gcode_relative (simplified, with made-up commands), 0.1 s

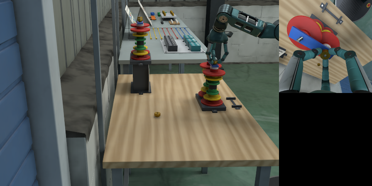R 498 -124 243, 3 1 -100, -9 100 0, 25, tips 0 -20 151, 16 9 151, -20 12 152. Base. Camera 858 1430 650, 1 -94 -35, -100 0 -1

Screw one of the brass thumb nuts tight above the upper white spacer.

G91 G1 X0.0 Y0.0 Z0.0 A0.0 B0.0 C0.0 S26.3
M100 (middle) -1.1 0.5 0.2
